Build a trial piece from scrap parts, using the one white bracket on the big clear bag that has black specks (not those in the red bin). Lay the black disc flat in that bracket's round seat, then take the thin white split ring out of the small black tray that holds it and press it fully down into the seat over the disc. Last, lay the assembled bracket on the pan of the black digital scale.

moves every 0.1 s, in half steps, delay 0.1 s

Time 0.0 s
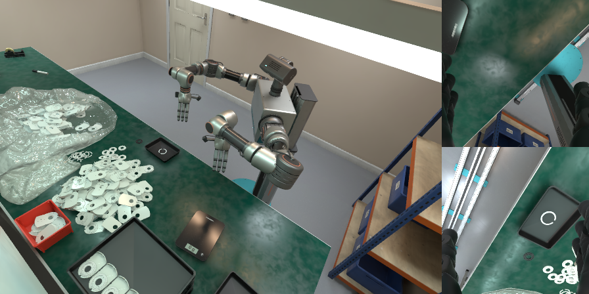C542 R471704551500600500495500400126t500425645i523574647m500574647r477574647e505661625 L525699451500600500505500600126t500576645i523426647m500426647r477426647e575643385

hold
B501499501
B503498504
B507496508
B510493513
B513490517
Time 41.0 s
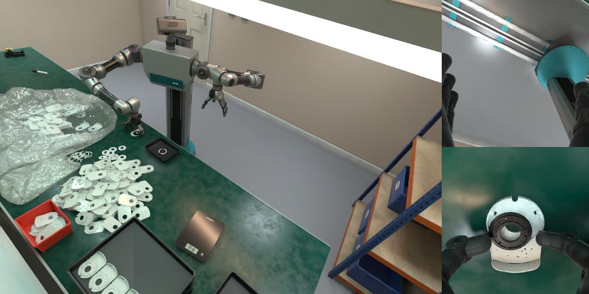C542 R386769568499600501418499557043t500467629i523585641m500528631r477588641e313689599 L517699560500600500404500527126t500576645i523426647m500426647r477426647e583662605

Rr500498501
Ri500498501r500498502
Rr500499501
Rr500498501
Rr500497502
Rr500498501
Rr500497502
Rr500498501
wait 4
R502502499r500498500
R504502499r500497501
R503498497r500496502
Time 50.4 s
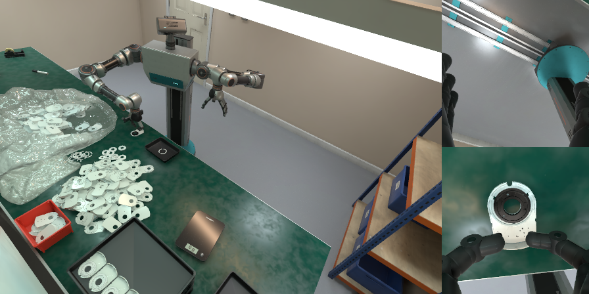C542 R389758569496600503422495563020t500480629i523601630m500518631r477600631e316683595 L517699560500600500404500527126t500576645i523426647m500426647r477426647e583662605

R569482438
R573496434497498499500
R576502435497498497500
R576502435
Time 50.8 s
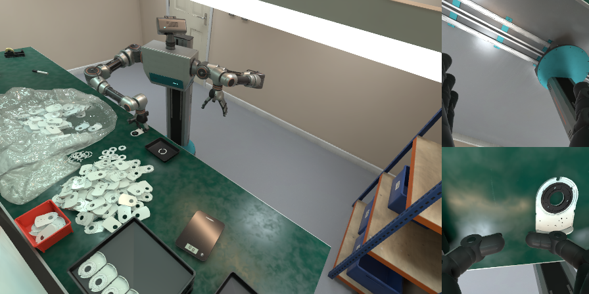C542 R404755555497600503421496562020t500480629i523601630m500518631r477600631e333684586 L517699560500600500404500527126t500576645i523426647m500426647r477426647e583662605

R574502436
R572502437497500497500
R567502440
R559502448495498498500
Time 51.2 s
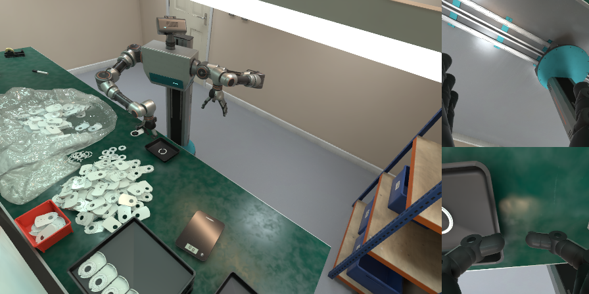C542 R420755541499600502421497561020t500480629i523601630m500518631r477600631e351685581 L517699560500600500404500527126t500576645i523426647m500426647r477426647e583662605

R553502454
R547502459
R540502464497500499500
R532502471
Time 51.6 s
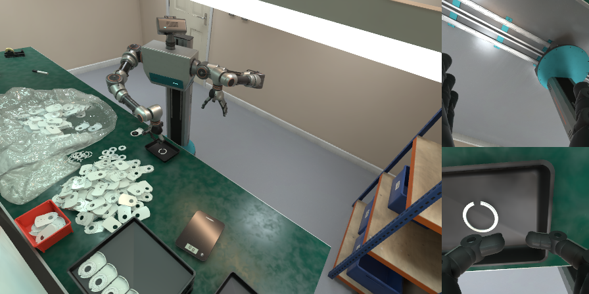C542 R431755532499600501420499561020t500480629i523601630m500518631r477600631e366685579 L517699560500600500404500527126t500576645i523426647m500426647r477426647e583662605

R518502485
R505502496497500499500
hold
hold
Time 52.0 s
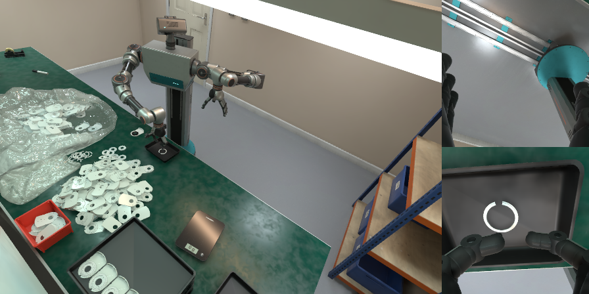C542 R434756529500600500420500561020t500480629i523601630m500518631r477600631e369686579 L517699560500600500404500527126t500576645i523426647m500426647r477426647e583662605

R500518506t500503500m500497500r500502498
R502536512t500502499i500501499m500497498
R502544510500502500500t500508496i500499501m500487493r500500499
R500544504t500501500i500501499m500499500r500503497
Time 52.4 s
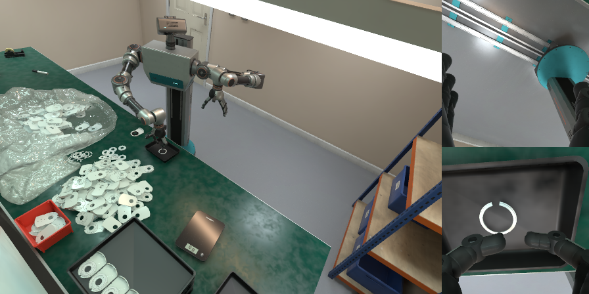C542 R434761530500600500420500561016t500482628i523601631m500515630r477599632e369689580 L517699560500600500404500527126t500576645i523426647m500426647r477426647e583662605

R498538501t500506497i500500499m500491496r500502498
R500532500t500499502i500502498m500504504r500505496
R500524500t500501500i500502498m500497500r500504497
R500516500t500499502i500503498m500505503
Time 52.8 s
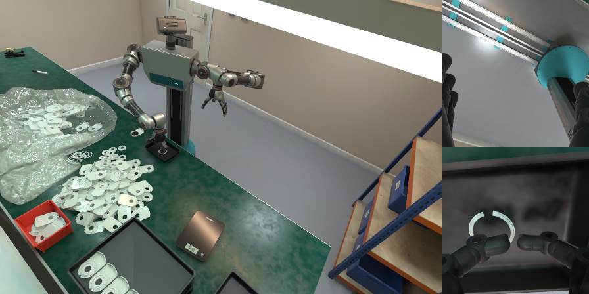C542 R434768531500600500421500561007t500486627i523599633m500510628r477599633e370693580 L517699560500600500404500527126t500576645i523426647m500426647r477426647e583662605

R503508501t500499501i500504496r500503497
hold
R500500500i500502498m500502501
hold
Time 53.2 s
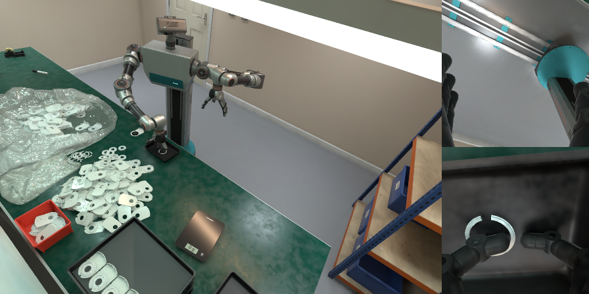C542 R434770531500600500421500561011t500485628i523602629m500513630r477602629e370693581 L517699560500600500404500527126t500576645i523426647m500426647r477426647e583662605

Rt500503500m500498500
Rt500505500m500495500
hold
Rt500504500m500495500
